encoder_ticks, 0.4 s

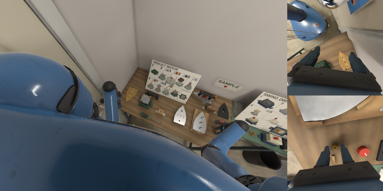R joints 36 17 67 0 -84 52, 445 -481 30, -1 0 -100, 100 3 -1, 36. L joints 32 -14 125 0 -111 -70, 299 351 157, 1 0 -100, 61 79 0, 94. Torso joints 817. Base. Camera 88 26 903, 41 19 -89, 42 -91 0
2455,2240,2809,2044,1094,2645,36,2413,1885,3474,2052,787,1256,94,817,0,0,2048

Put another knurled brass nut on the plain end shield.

2456,2246,2771,2044,1127,2645,36,2413,1885,3474,2052,787,1256,94,817,0,0,2048
